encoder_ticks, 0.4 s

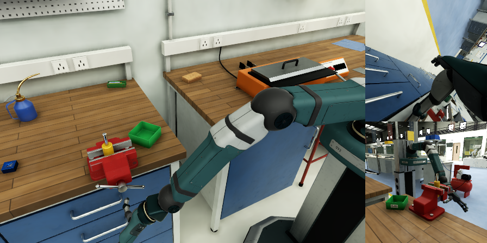R joints 15 80 64 -19 -95, 787 -234 796, 50 -76 -42, 65 65 -40, 96, tips 15 -36 106, 21 130 107, 4 131 108. Torso joints 703. Camera 768 220 1494, -36 -73 -59, -90 44 0
2221,2963,2772,1831,968,96,15,-36,106,21,130,107,4,131,108,703

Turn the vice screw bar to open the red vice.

2254,2880,2921,1764,967,96,15,-36,106,21,130,107,4,131,108,703
